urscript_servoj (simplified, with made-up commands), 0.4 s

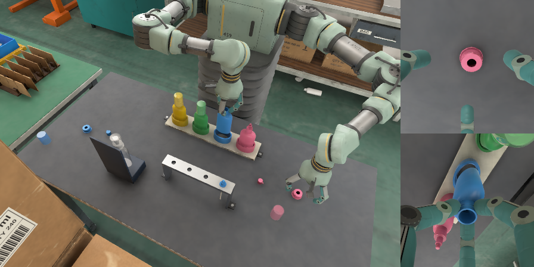R joints 97 2 -91 103 -118 107 68, 386 80 180, 0 0 -100, -100 1 0, 18, tips 0 -17 145, 15 9 145, -14 8 145. L joints 93 61 -111 90 -113 86 -58, 492 427 60, 0 0 -100, 48 -88 0, 90, tips 0 53 147, 46 -27 147, -46 -26 147. Torso joints 409. Base. Camera 1012 274 861, -56 -26 -79, -44 90 1
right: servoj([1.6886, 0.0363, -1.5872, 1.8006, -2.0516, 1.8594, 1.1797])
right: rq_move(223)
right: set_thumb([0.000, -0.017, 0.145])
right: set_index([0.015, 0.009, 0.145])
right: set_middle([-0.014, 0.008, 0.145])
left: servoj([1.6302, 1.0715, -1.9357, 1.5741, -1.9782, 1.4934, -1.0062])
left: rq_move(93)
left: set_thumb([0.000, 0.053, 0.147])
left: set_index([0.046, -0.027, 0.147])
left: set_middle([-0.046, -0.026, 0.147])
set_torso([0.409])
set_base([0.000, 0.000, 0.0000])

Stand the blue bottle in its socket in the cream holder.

right: servoj([1.6381, 0.0329, -1.6313, 1.7988, -2.0890, 1.8144, 1.1432])
right: rq_move(250)
right: set_thumb([0.000, -0.009, 0.141])
right: set_index([0.005, 0.003, 0.140])
right: set_middle([-0.004, 0.002, 0.140])
left: servoj([1.6289, 1.0709, -1.9356, 1.5731, -1.9780, 1.4922, -1.0063])
left: rq_move(92)
left: set_thumb([0.000, 0.054, 0.147])
set_base([0.000, 0.000, -0.0001])
